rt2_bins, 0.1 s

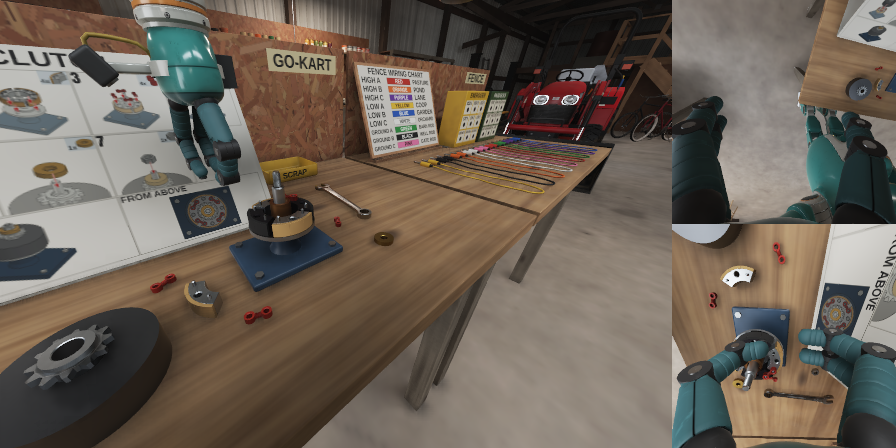R 473 -159 116, 0 0 -100, 100 -4 0, 30, tips 0 -24 129, 12 22 130, -12 23 131. L 445 356 426, 0 -1 -100, 0 -100 1, 126, tips 0 75 145, 12 -74 147, -12 -74 147. Base. Head -46 30. Camera 171 -65 210, 60 -62 -50, -72 -70 0

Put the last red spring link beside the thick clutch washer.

0 123 114 131 128 129 158 196 128 128 128 128 128 128 128 128 128 128 128 128 128 128 128 0 128 128 128 128 128 128 128 128 128 128 128 128 128 128
